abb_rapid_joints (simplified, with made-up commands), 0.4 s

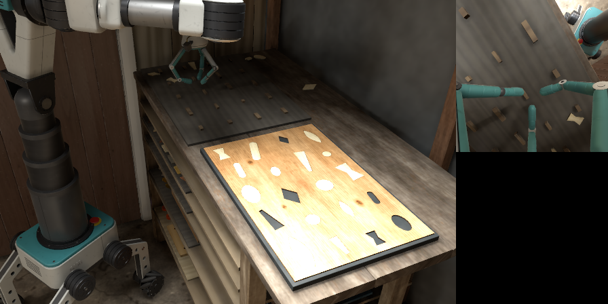R joints 92 70 -101 136 81 -84 -17, 424 -285 33, -1 -4 -100, 10 99 -4, 34, tips 0 -24 167, 21 11 167, -20 12 168. Torso joints 338. Base. Camera -651 -1197 716, 67 49 -56, 59 -81 0
MoveAbsJ [92.2,69.9,-101.3,136.3,80.6,-84.5,-17.4], v10, fine, tool0;
g_MoveTo 34.0;
Set_thumb [0.0,-23.7,167.1];
Set_index [20.5,11.4,167.5];
Set_middle [-19.9,11.5,167.6];
Set_torso [338.2];
Set_base [0.0,0.0,0.0];

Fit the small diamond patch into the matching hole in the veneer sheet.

MoveAbsJ [92.1,49.0,-101.1,133.1,81.1,-84.1,-7.8], v400, fine, tool0;
g_MoveTo 34.1;
Set_thumb [0.0,-23.8,167.0];
Set_index [20.7,11.4,167.4];
Set_middle [-19.9,11.7,167.5];
Set_base [-0.1,-0.1,0.0];
